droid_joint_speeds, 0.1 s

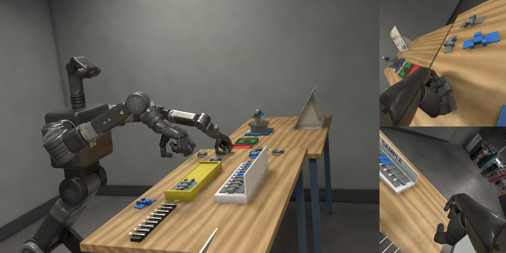R joints 94 55 -65 70 79 -78 4, 601 -399 232, 0 0 -100, 99 17 0, 21, tips 17 22 106, 17 73 107, 6 44 74, -10 40 66, -22 39 60. L joints 70 69 -77 86 47 -67 74, 526 519 0, 0 0 -100, -69 -73 0, 14, tips 17 -26 107, 17 -66 107, 7 -43 74, -10 -40 66, -21 -39 59. Torso joints 291. Base. Camera 1077 -1671 580, -31 93 -18, 95 30 -11

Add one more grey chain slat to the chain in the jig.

[0.00, 0.00, 0.00, 0.00, 0.00, 0.00, 0.00, 0.77, 0.000, 0.000, 0.000, 0.000, 0.000, 0.000, 0.000, 0.000, 0.000, 0.000, 0.000, 0.000, 0.000, 0.000, 0.000, 0.00, 0.00, 0.00, 0.00, 0.00, 0.00, 0.00, 0.90, 0.000, -0.012, 0.000, 0.002, 0.014, 0.005, 0.000, 0.000, 0.000, 0.000, 0.000, 0.000, 0.000, 0.000, 0.000, 0.000, 0.000, 0.000, 0.00]
